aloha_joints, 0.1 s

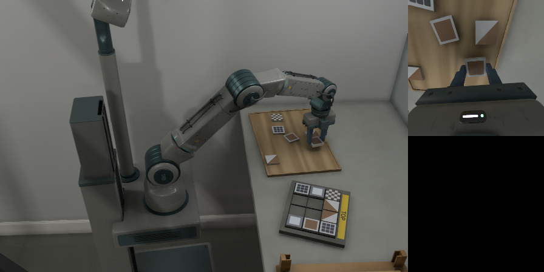R joints -1 41 20 74 -15 67 -78, 653 137 52, 0 -1 -100, 98 18 0, 46. Torso joints 390. Base. Camera 82 -1134 1096, 9 79 -61, 99 -13 -3
[-0.024, 0.724, 0.348, 1.298, -0.257, 1.162, -1.355, 0.42, 0.390, 0.000, 0.000, 0.000]

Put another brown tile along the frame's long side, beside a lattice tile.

[0.048, 0.631, 0.334, 1.429, -0.225, 1.120, -1.327, 0.38, 0.390, 0.000, 0.000, -0.001]
